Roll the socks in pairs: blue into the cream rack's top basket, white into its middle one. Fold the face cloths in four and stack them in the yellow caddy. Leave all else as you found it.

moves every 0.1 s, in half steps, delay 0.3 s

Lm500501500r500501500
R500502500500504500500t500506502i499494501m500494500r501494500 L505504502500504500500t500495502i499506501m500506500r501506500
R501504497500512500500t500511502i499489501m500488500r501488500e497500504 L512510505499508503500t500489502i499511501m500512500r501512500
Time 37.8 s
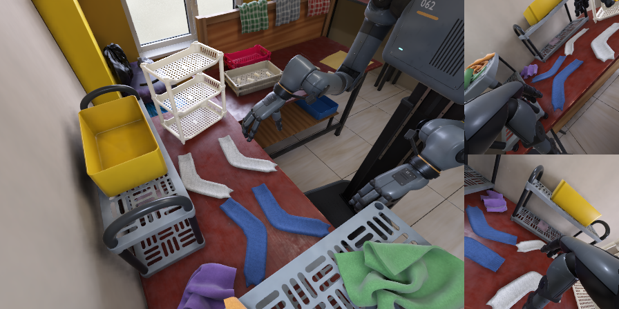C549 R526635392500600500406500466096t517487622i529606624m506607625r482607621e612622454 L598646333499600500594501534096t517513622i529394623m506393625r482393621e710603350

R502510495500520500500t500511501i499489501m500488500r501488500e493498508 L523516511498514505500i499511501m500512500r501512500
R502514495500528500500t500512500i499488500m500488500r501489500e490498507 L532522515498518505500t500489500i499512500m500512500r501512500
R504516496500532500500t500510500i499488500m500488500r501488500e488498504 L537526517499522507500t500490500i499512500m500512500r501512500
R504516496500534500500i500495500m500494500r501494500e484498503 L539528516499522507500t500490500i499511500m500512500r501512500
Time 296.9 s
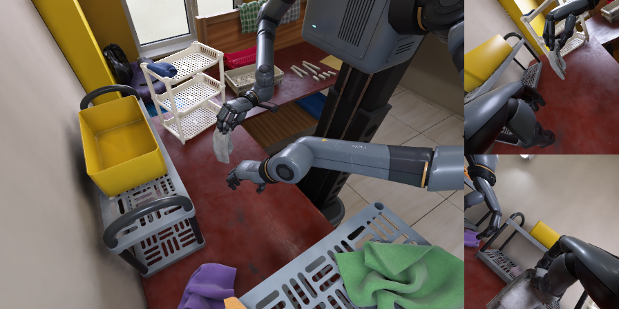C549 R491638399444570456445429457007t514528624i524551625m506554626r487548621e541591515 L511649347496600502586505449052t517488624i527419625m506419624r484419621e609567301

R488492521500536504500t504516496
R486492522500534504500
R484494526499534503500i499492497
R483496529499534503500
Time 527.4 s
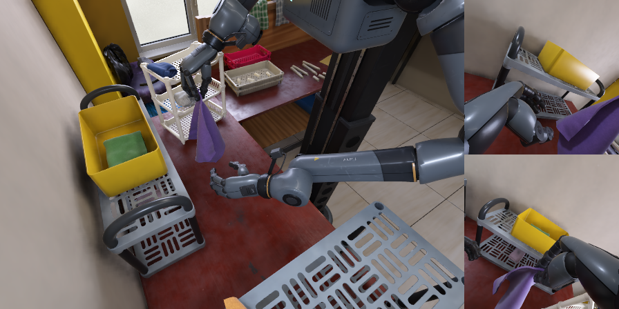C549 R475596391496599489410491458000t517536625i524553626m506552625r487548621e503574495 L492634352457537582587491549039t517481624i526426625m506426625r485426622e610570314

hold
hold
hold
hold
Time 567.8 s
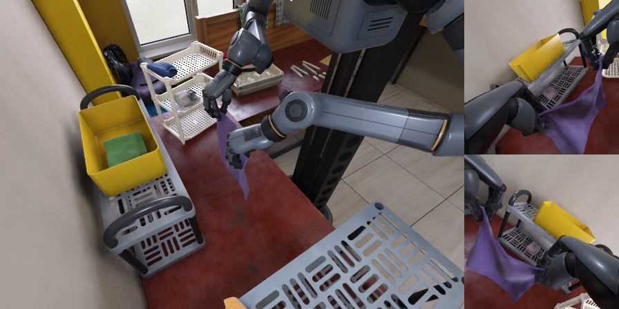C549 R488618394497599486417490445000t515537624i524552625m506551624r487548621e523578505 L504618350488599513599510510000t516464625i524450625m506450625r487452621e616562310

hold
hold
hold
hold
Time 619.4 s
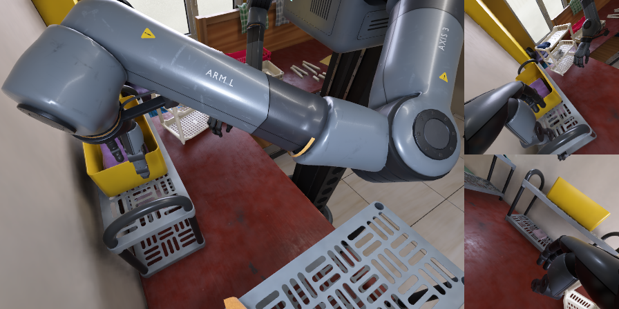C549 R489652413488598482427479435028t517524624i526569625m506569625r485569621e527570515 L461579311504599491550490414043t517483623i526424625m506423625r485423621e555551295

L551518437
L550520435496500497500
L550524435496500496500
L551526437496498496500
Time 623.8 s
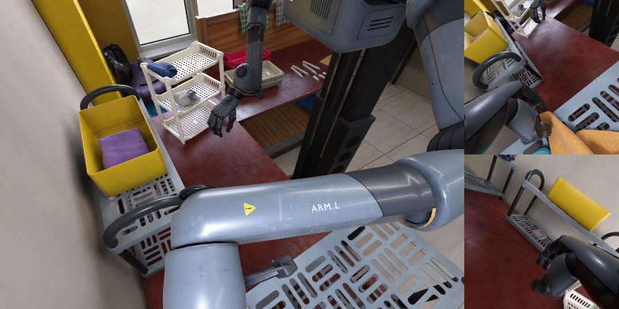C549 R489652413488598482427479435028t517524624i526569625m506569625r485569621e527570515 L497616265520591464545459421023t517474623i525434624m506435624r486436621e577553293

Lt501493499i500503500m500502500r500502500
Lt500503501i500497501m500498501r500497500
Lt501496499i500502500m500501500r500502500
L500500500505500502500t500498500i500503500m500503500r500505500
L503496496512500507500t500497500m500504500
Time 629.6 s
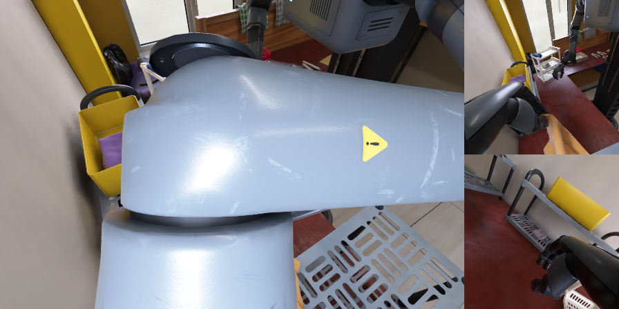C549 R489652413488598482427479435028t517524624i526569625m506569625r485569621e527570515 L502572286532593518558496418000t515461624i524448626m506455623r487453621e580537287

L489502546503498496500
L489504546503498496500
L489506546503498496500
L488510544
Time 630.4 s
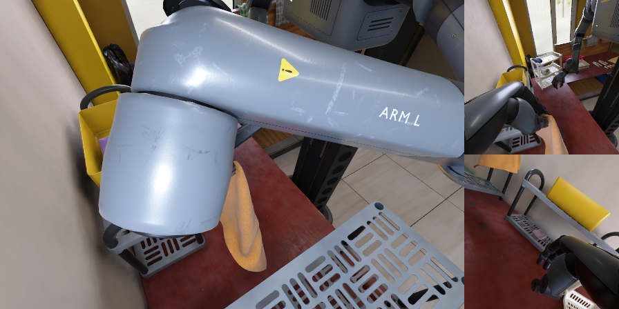C549 R489652413488598482427479435028t517524624i526569625m506569625r485569621e527570515 L498571306537590523559496419000t515461624i524448626m506455623r487453621e578540288

L487516542
L486518540502500499500
L486522540
L485524538502498499500
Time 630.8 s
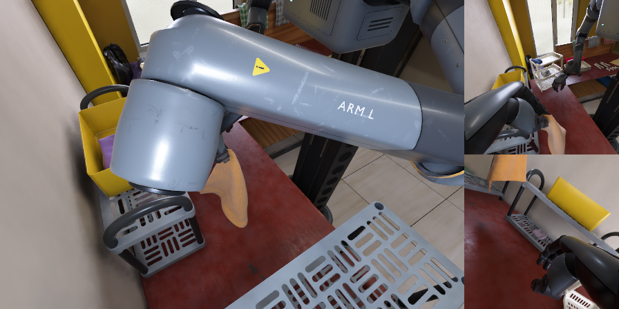C549 R489652413488598482427479435028t517524624i526569625m506569625r485569621e527570515 L495575316538589524560496420000t515461624i524448626m506455623r487453621e577543289

L486528536501498497500
L487532533499498498500
L489532532
L491534531500498500500
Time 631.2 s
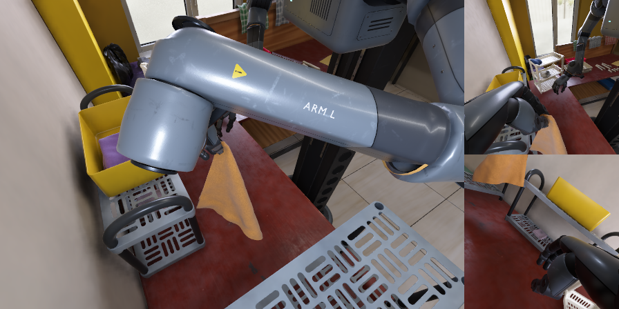C549 R489652413488598482427479435028t517524624i526569625m506569625r485569621e527570515 L492579324539589525560496420000t515461624i524448626m506455623r487453621e574547290

L492534529
L493528521
L495520516499500498500
L497510508
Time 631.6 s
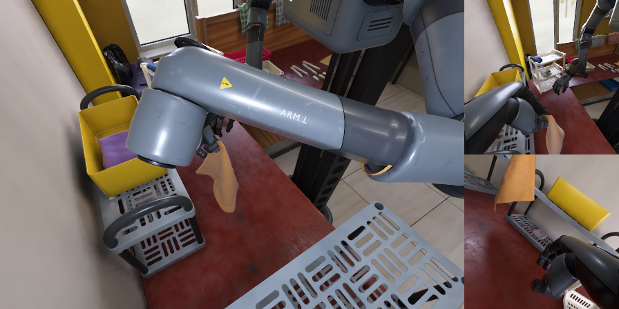C549 R489652413488598482427479435028t517524624i526569625m506569625r485569621e527570515 L489587332540588525561495421000t515461624i524448626m506455623r487453621e571552292

hold
hold
hold
hold
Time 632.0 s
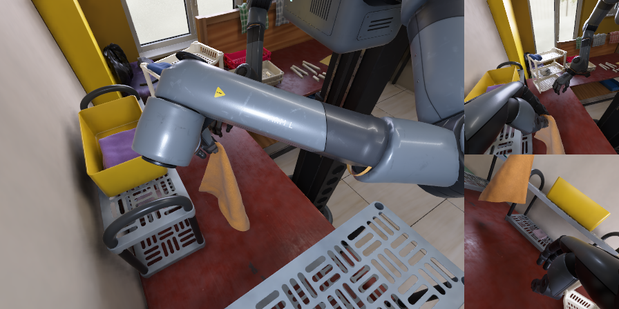C549 R489652413488598482427479435028t517524624i526569625m506569625r485569621e527570515 L488591335540588525561495421000t515461624i524448626m506455623r487453621e570553293

L500500500
hold
hold
hold
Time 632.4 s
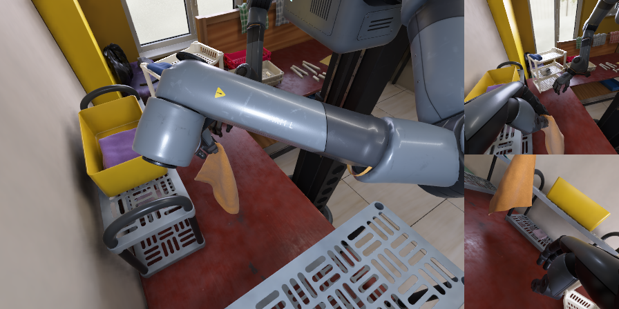C549 R489652413488598482427479435028t517524624i526569625m506569625r485569621e527570515 L488591335540588525561495421000t515461624i524448626m506455623r487453621e570553293

hold
hold
hold
hold
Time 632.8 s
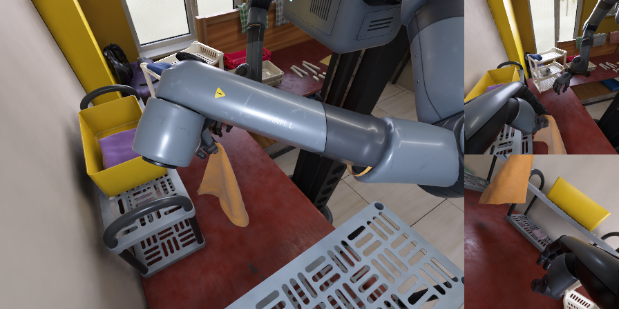C549 R489652413488598482427479435028t517524624i526569625m506569625r485569621e527570515 L488591335540588525561495421000t515461624i524448626m506455623r487453621e570553293

hold
hold
hold
hold
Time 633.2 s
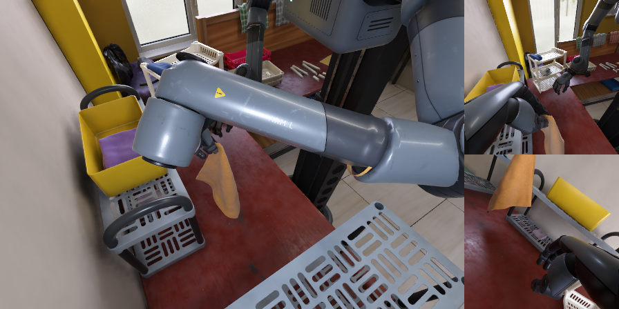C549 R489652413488598482427479435028t517524624i526569625m506569625r485569621e527570515 L488591335540588525561495421000t515461624i524448626m506455623r487453621e570554293

hold
hold
hold
hold
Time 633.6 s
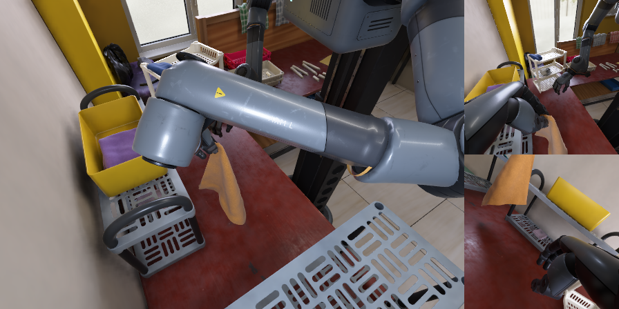C549 R489652413488598482427479435028t517524624i526569625m506569625r485569621e527570515 L488591335540588525561495421000t515461624i524448626m506455623r487453621e570554293

hold
hold
hold
hold
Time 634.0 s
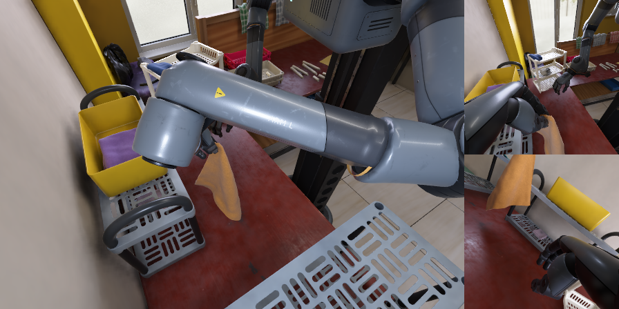C549 R489652413488598482427479435028t517524624i526569625m506569625r485569621e527570515 L488591335540588525561495421000t515461624i524448626m506455623r487453621e570554293

hold
hold
hold
hold
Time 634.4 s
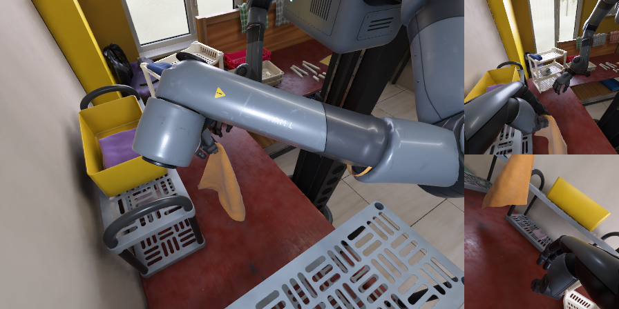C549 R489652413488598482427479435028t517524624i526569625m506569625r485569621e527570515 L488591335540588525561495421000t515461624i524448626m506455623r487453621e570554293

hold
hold
hold
hold
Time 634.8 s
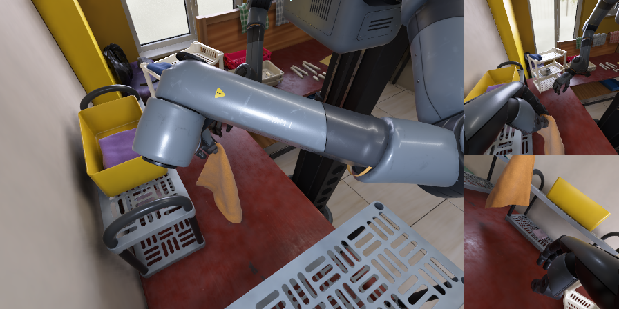C549 R489652413488598482427479435028t517524624i526569625m506569625r485569621e527570515 L488591335540588525561495421000t515461624i524448626m506455623r487453621e570554293

hold
hold
hold
hold
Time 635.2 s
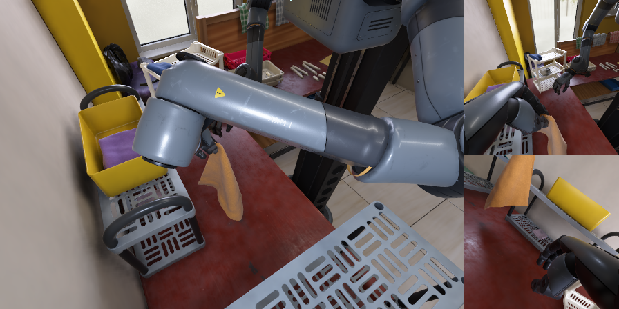C549 R489652413488598482427479435028t517524624i526569625m506569625r485569621e527570515 L488591335540588525561495421000t515461624i524448626m506455623r487453621e570553293

hold
hold
hold
hold
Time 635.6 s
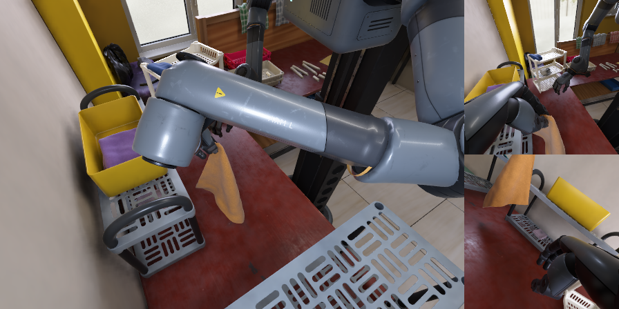C549 R489652413488598482427479435028t517524624i526569625m506569625r485569621e527570515 L488591335540588525561495421000t515461624i524448626m506455623r487453621e570554293

hold
hold
hold
hold
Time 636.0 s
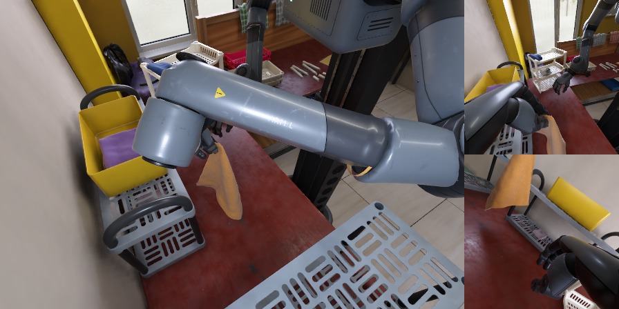C549 R489652413488598482427479435028t517524624i526569625m506569625r485569621e527570515 L488591335540588525561495421000t515461624i524448626m506455623r487453621e570554293

hold
hold
hold
hold
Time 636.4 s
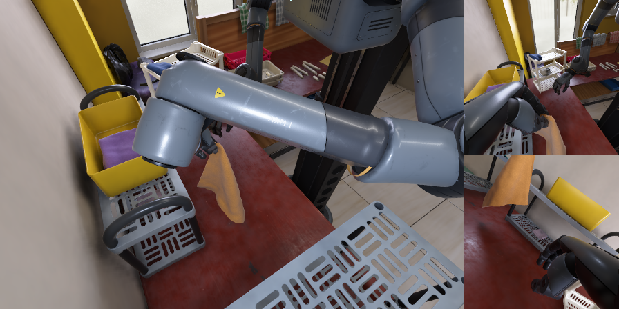C549 R489652413488598482427479435028t517524624i526569625m506569625r485569621e527570515 L488591335540588525561495421000t515461624i524448626m506455623r487453621e570554293

hold
hold
hold
hold
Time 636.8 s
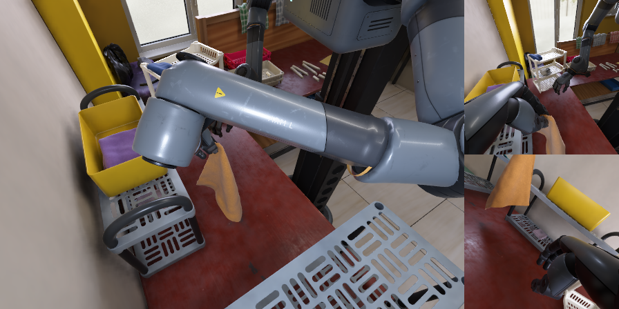C549 R489652413488598482427479435028t517524624i526569625m506569625r485569621e527570515 L488591335540588525561495421000t515461624i524448626m506455623r487453621e570554293

hold
hold
hold
hold
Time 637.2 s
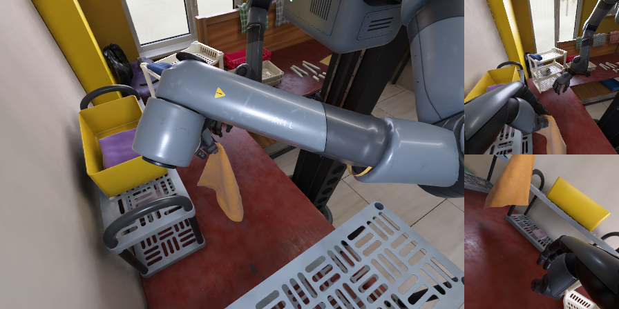C549 R489652413488598482427479435028t517524624i526569625m506569625r485569621e527570515 L488591335540588525561495421000t515461624i524448626m506455623r487453621e570554293

hold
hold
hold
hold
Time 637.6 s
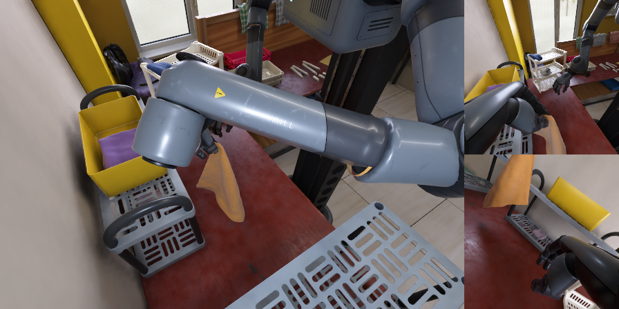C549 R489652413488598482427479435028t517524624i526569625m506569625r485569621e527570515 L488591335540588525561495421000t515461624i524448626m506455623r487453621e570554293

hold
hold
hold
hold
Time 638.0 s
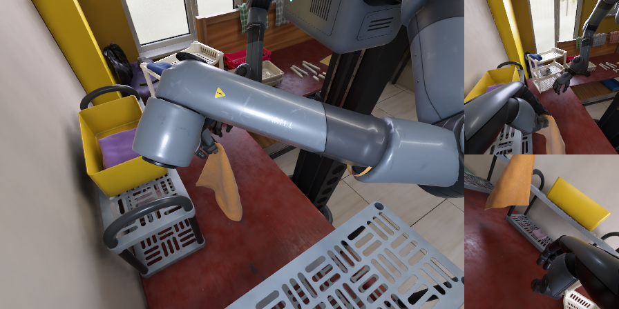C549 R489652413488598482427479435028t517524624i526569625m506569625r485569621e527570515 L488591335540588525561495421000t515461624i524448626m506455623r487453621e570554293

hold
hold
hold
hold
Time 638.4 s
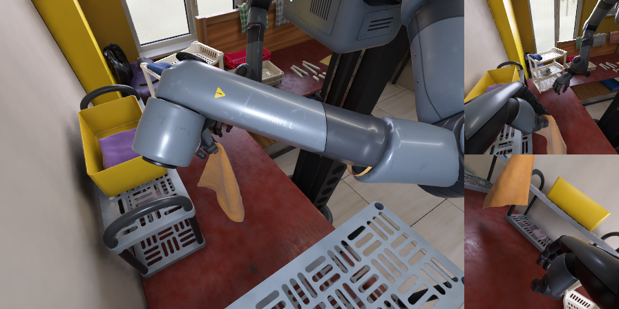C549 R489652413488598482427479435028t517524624i526569625m506569625r485569621e527570515 L488591335540588525561495421000t515461624i524448626m506455623r487453621e570554293

hold
hold
hold
hold
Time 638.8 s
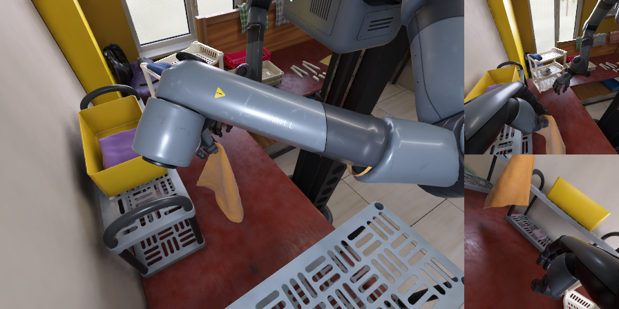C549 R489652413488598482427479435028t517524624i526569625m506569625r485569621e527570515 L488591335540588525561495421000t515461624i524448626m506455623r487453621e570554293

hold
hold
hold
hold
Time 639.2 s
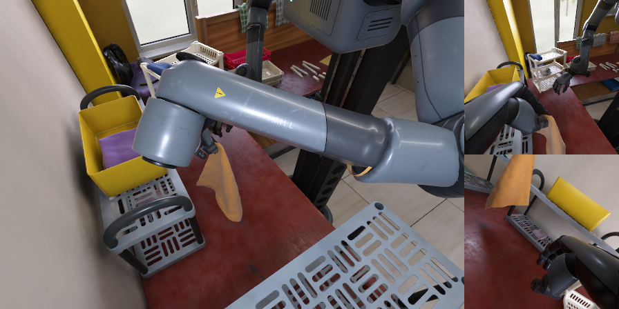C549 R489652413488598482427479435028t517524624i526569625m506569625r485569621e527570515 L488591335540588525561495421000t515461624i524448626m506455623r487453621e570554293

hold
hold
hold
hold
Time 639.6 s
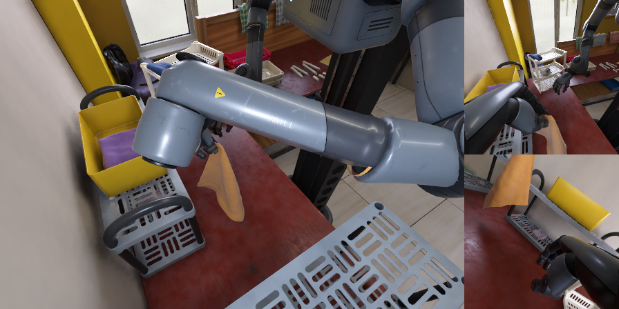C549 R489652413488598482427479435028t517524624i526569625m506569625r485569621e527570515 L488591335540588525561495421000t515461624i524448626m506455623r487453621e570554293

hold
hold
hold
hold
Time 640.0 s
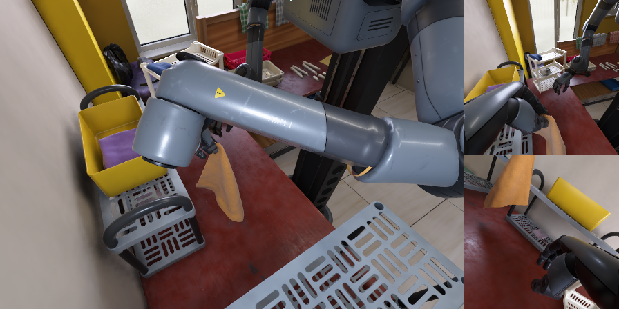C549 R489652413488598482427479435028t517524624i526569625m506569625r485569621e527570515 L488591335540588525561495421000t515461624i524448626m506455623r487453621e570554293

hold
hold
hold
hold
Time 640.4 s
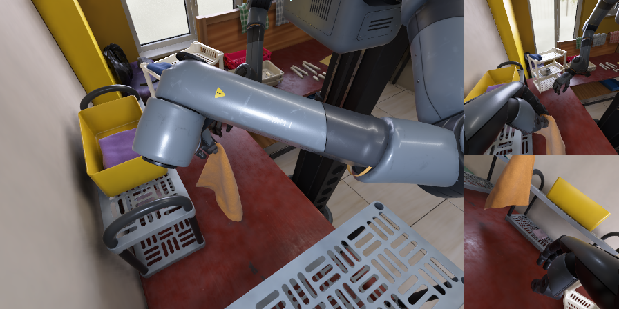C549 R489652413488598482427479435028t517524624i526569625m506569625r485569621e527570515 L488591335540588525561495421000t515461624i524448626m506455623r487453621e570554293

hold
hold
hold
hold
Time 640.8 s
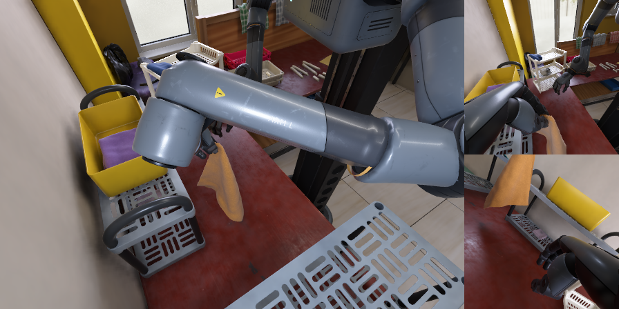C549 R489652413488598482427479435028t517524624i526569625m506569625r485569621e527570515 L488591335540588525561495421000t515461624i524448626m506455623r487453621e570554293

hold
hold
hold
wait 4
R497496495499502494500t500496500i500504500m500504500r500504500 L502500499503504501500
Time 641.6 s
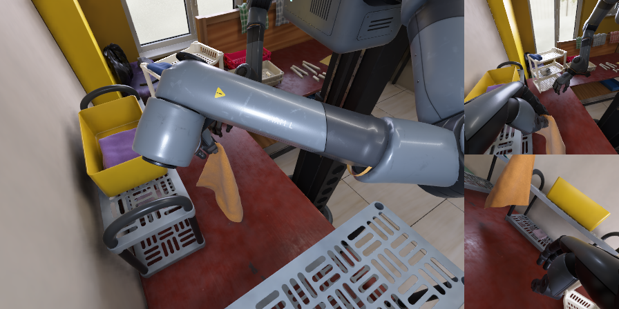C549 R489652413488598482427479435028t517524624i526569625m506569625r485569621e527570515 L488591335540588525561495421000t515461624i524448626m506455623r487453621e570554293

R496490488496506488500i500505500r500505500 L504500500504508500500
R493486481495508480500t500496500m500504500 L506500499506514499500
R490484476493510477500 L508500498506518499500
R489482474492510475500 L508500498508518498500
R491484473489510474500 L509500500507518496500
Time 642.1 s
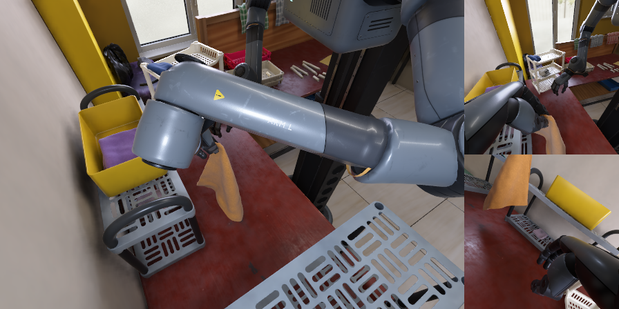C549 R489652411492598481425482437034t517522624i526572625m506572625r485572621e526570515 L489591335541588525559496419000t515461624i524448626m506455623r487453621e569554293

R491484473488512475500 L509500500507518496500
R491484473484512477500 L509500500508518498500
R494484474483512479500 L507500501505516497500
R494486474481512480500e493502495 L507500501505514497500
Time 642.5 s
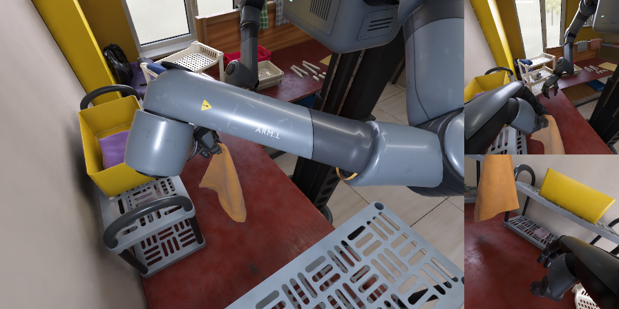C549 R487648405511596474417494444037t517520623i526574625m506574625r485574621e518569513 L491591335546586524546500411000t515461624i524448626m506455623r487453621e565555294

R494486474480510481500 L509500500505514497500
R494488474478510482500 L509500500505514497500
R495490476477512485500 L507500501505512497500
R497490475477512485500 L507500501505512497500
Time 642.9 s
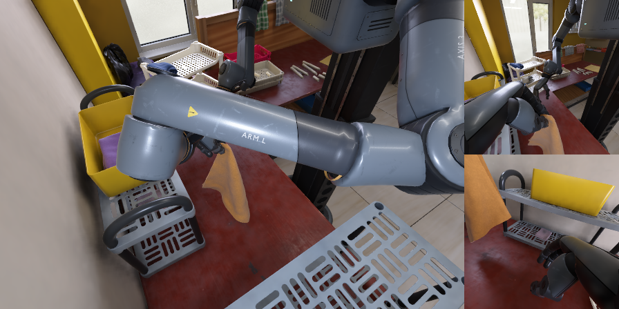C549 R487645399521590462413500451037t517520624i526574625m506574625r485574621e517570511 L493591335550584523536504407000t515461624i524448626m506455623r487453621e563555295

R497490475477510485500 L507500501505512497500
R497492475475510486500 L506500499503512496500e487492500
R497492475476510487500 L504500500503512496500
R497492477476510487500 L504498500504510498500e488486495
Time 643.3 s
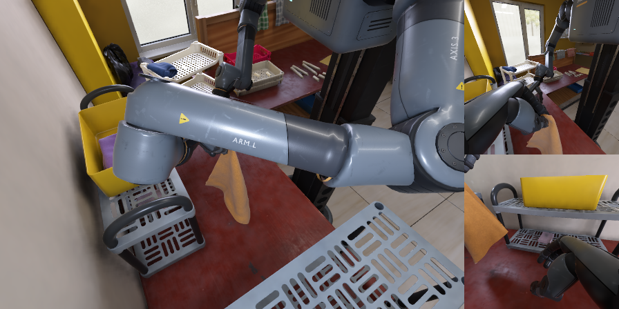C549 R486642393529579446409504458037t517520624i526574625m506574625r485574621e520573510 L494591335553582521527507404000t515461624i524448626m506455623r487453621e561556296

R497492477474510488500 L507500501504510498500
R498492474474510488500 L506500499504508498500e491486495
R500494473474510488500 L504500500504508498500
R499496476472510489500 L504500500503508496500e491486495
